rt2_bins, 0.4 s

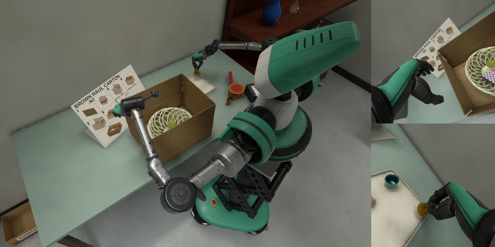R 645 -333 122, 2 0 -100, 98 17 2, 0, tips 16 37 124, 23 53 125, 6 49 124, -10 40 61, -21 40 56. L 471 365 359, 1 0 -100, -99 17 -1, 75, tips 15 -1 125, 21 -92 125, 4 -91 126, -13 -93 121, -27 -94 107. Base. Camera -81 662 1104, 38 -46 -80, -77 -64 1

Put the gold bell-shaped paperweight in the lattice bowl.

0 127 129 147 128 128 128 255 128 132 127 128 125 127 128 127 127 128 129 126 127 128 126 128 128 128 128 128 128 54 128 128 128 128 128 128 128 128 128 128 128 128 128 128 128 128 128 128
